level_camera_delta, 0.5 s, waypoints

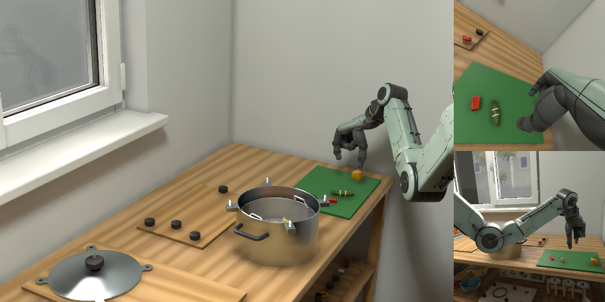R 404 765 1865, 2 100 1, -66 1 75, 41, tips 20 15 149, 20 97 150, 8 52 89, -13 48 79. Base. Camera 1662, 1 37 93, 100 -2 0

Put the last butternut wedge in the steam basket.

R567539588499498502501t500500500i500499500m500500500r500500500 B500500500
